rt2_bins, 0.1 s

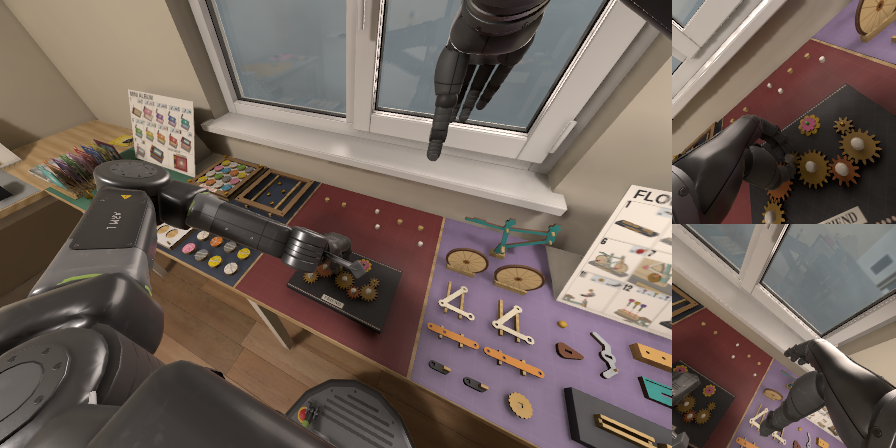R 436 29 432, 0 0 -100, 100 0 0, 96, tips 15 -12 123, 21 106 124, 4 106 125, -13 107 122, -28 104 102. L 406 173 45, 0 0 -100, -100 7 0, 17, tips 15 -31 125, 24 -63 126, 6 -62 125, -10 -41 64, -21 -39 58. Camera 107 35 575, 61 29 -74, 40 -92 -3

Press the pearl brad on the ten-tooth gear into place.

0 128 128 128 128 128 128 0 128 128 128 128 128 128 128 128 128 128 128 128 128 128 128 128 128 129 128 128 128 214 128 127 128 128 128 128 128 128 128 128 128 128 128 128 128
